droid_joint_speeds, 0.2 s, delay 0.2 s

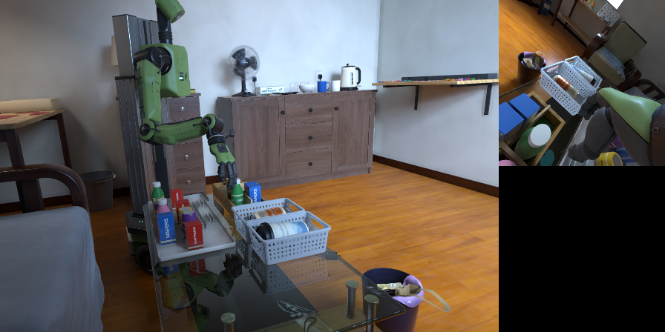R joints 11 25 92 -78 40, 516 -385 561, -7 -3 -100, 75 -65 -4, 57, tips 15 10 124, 24 83 125, 7 83 125, -10 41 65. Torso joints 477. Base. Camera 1033 -1430 903, -37 90 -24, 93 37 -4

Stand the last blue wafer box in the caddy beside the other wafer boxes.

[0.09, 0.15, -0.26, -0.11, 0.59, 0.40, 0.000, 0.000, 0.000, 0.000, 0.000, 0.000, 0.000, 0.000, 0.000, 0.000, 0.000, 0.000, 0.000, 0.000, 0.000, 0.00]
